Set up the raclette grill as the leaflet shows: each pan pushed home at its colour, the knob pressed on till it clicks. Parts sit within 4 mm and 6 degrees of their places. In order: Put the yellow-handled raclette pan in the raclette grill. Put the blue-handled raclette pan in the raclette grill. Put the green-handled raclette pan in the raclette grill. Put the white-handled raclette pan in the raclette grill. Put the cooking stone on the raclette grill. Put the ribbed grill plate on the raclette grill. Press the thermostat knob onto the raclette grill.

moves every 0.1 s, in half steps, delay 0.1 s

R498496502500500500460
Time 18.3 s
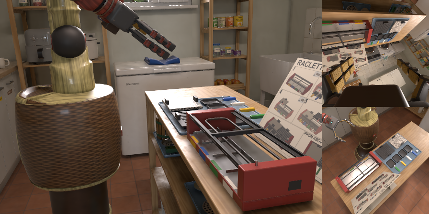C515 R498513464563553556456465583132e426414505

R505502510498494500460
R513508521494484500460
R526518534488472501500
R535526546482462501460
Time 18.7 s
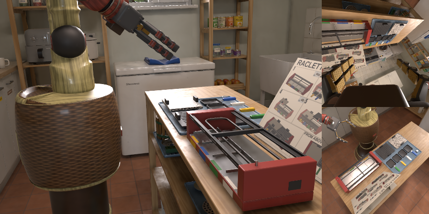C515 R502515468556556561447469579126e429415504

R544530553480456503460
R544530555480454503460
R544530555480454501460
R542530555480454501460
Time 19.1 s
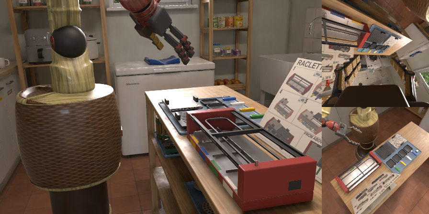C515 R510522477536565567426476563095e436416503

R544528553480454501460
R544528553480454501460
R544530553480454501468
R544530555480454501500
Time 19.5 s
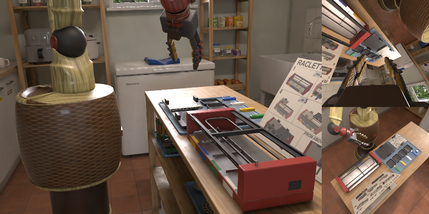C515 R522530490509576564408482534054e451419505

R544530555480454501500
R544530553480454501500
R545530551480454501500
R546530553482454501500
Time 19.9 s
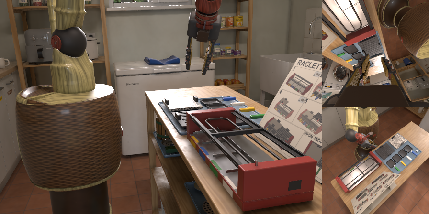C515 R530536499489584553402483507040e460422509

R546530553482454501500
R544530553480454499500
R546530553484454495500
R546530553489454487500
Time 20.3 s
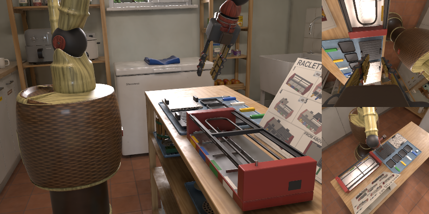C515 R542544512472590533406481472040e475428518

R545530551495454482500
R545528551497454478500
R548530553497454478500
R548530553497452478500
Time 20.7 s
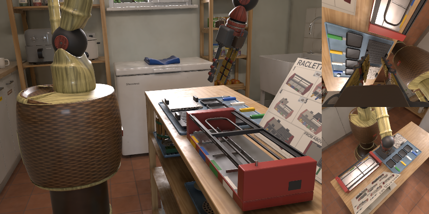C515 R553551522475595520419491442040e481431526

R548530555497452478500
R550530553497454478500
R548530553497454478500
R548530553497454478500
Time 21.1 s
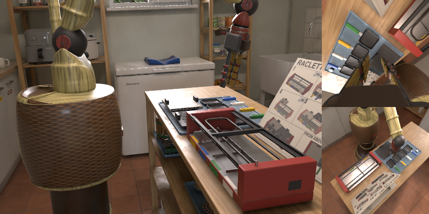C515 R562557532482598511440498420040e484434532

R548530553499454478500
R550528553499454478500
R550530553497454478500
R548530553497454478500
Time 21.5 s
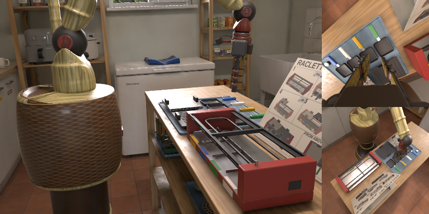C515 R573564543494600505471503404040e488437539

R547530551497452480500
R547528551497454480500
R541524543499462482500
R530516532499470484500
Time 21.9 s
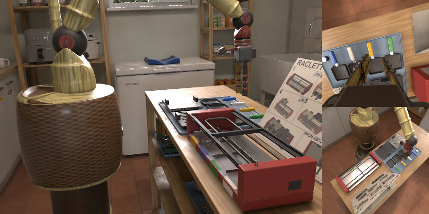C515 R585572555508600502507501400040e492443546

R519508519499480488500
R511506511499486492500
R506504506502492496500
R502500502
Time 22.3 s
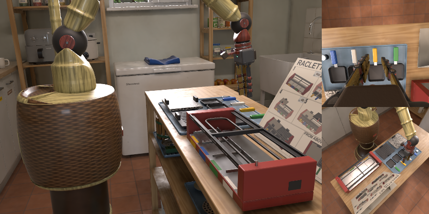C515 R588574559513599502519500402040e493444548

hold
hold
hold
hold
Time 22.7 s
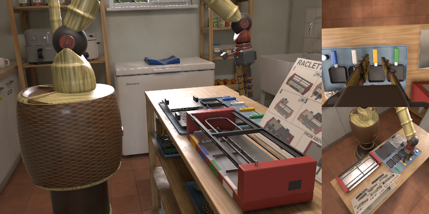C515 R588574559513599503519500402040e493444548

hold
hold
hold
R496494498
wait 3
R500500500
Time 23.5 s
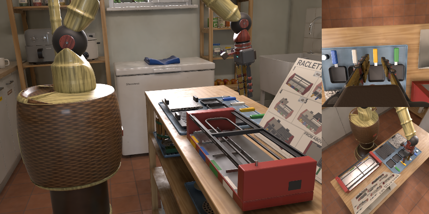C515 R588573559513599503519500402040e493444547

R504522502
R508548503500498500500
R510564503
R512564503
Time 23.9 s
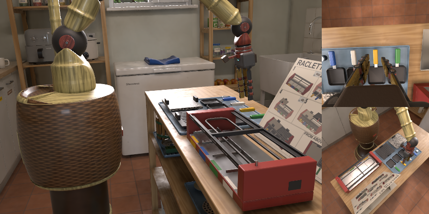C515 R589579559513599503519500402040e496447548

R508554503
R504542502500498498500
R502520500
hold
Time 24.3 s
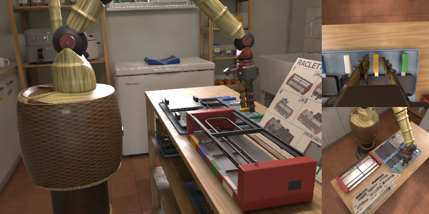C515 R592592560513599503520500402040e501456549

hold
R498496498500500500460
hold
hold
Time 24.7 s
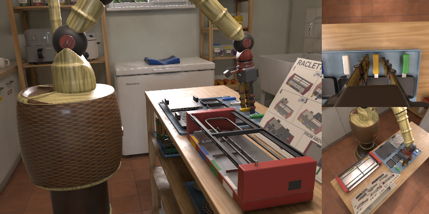C515 R592592560513599503521500402040e501456549

hold
hold
hold
hold
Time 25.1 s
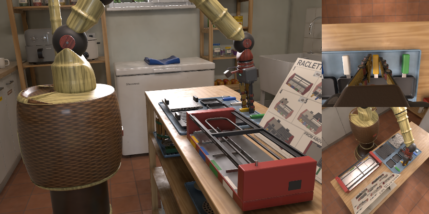C515 R592592560513599503521500402020e501456549

hold
hold
hold
R498460500500504500500
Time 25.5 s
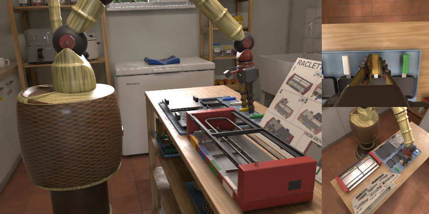C515 R592592560513599503521500402019e501456549

R498420500500508500500
R496380496500520500500
R489370491500532500500
R479386479500542500500
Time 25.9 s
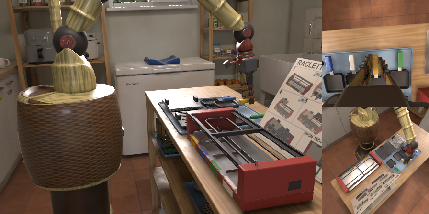C515 R592579560514599502514500401019e496448549

R466418468500548502500
R455452455500552502500
R451472449500554502500
R446486447498552502500
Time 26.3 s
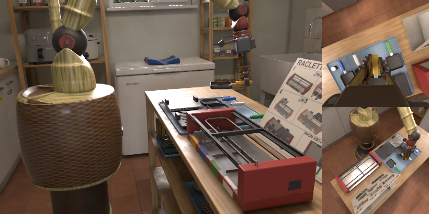C515 R585561554515599498480501402019e486436546

R444492448498552502500
R442496446500552502500
R442496446500552502500
R442496446500552502500
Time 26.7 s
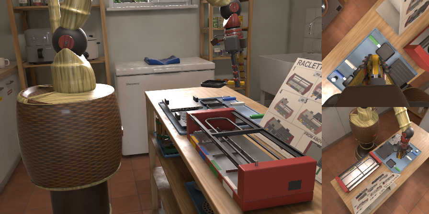C515 R574559543512599493445501416019e479431543

R442496446498552502500
R444496446498552502500
R444496446500552500500
R442496446500552500500
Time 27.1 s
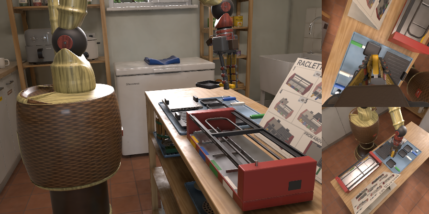C515 R561559530508599488415500447019e471426538

R442496446500550502500
R442496448500550502500
R442498448498552502500
R442496448498552502500
